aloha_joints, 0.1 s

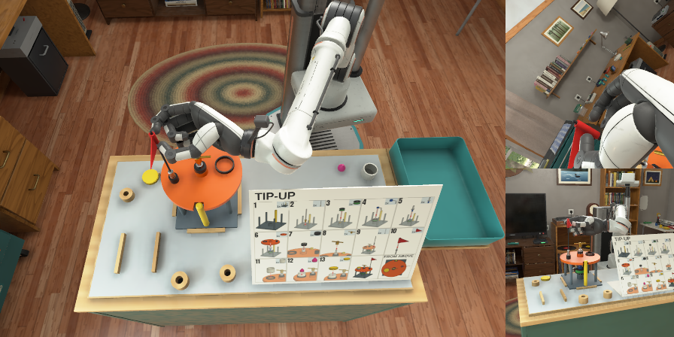R joints 34 26 73 -119 95 161, 500 -623 335, 22 -97 -1, -97 -22 -2, 12, tips 24 43 154, 25 91 157, 9 61 105, -14 57 94, -30 56 84. Torso joints 315. Camera 920 -484 892, -48 9 -87, 20 98 -1
[0.602, 0.461, 1.266, -2.074, 1.660, 2.813, 0.09, 0.024, 0.043, 0.154, 0.025, 0.091, 0.157, 0.009, 0.061, 0.105, -0.014, 0.057, 0.094, -0.030, 0.056, 0.084, 0.315]

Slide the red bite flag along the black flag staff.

[0.593, 0.442, 1.285, -2.077, 1.672, 2.807, 0.10, 0.024, 0.041, 0.154, 0.025, 0.093, 0.156, 0.009, 0.062, 0.106, -0.014, 0.057, 0.094, -0.030, 0.055, 0.084, 0.316]
